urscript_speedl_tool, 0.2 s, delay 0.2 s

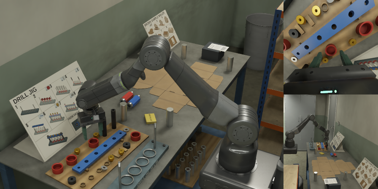R -216 1081 1408, 0 100 0, -90 0 -43, 60. Base. Camera 1147, 0 53 85, 100 0 0

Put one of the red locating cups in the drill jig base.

speedl(in_tool([0.001, -0.002, 0.105, 0.00, 0.00, 0.00]), a=5)
rq_move(116)
set_base([0.000, 0.000, 0.00])
